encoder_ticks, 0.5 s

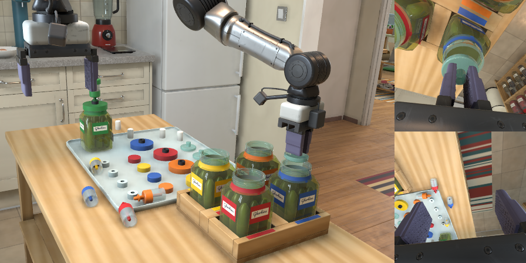R joints 56 11 -70 84 55 -97 65, 518 10 1164, 0 0 -100, 0 -100 0, 94. L joints 44 27 -18 30 34 -74 -1, 585 497 1003, 0 -1 -100, -26 96 -1, 15. Torso joints 654. Base. Camera 1250 -140 1330, -82 47 -32, 49 87 4
2690,2168,1249,3000,2679,942,2788,94,2548,2361,1844,2390,2432,1203,2041,15,654,0,0,2048

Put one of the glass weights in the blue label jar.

2690,2168,1249,3000,2679,942,2787,94,2585,2340,1840,2283,2427,1264,2003,10,654,0,0,2048
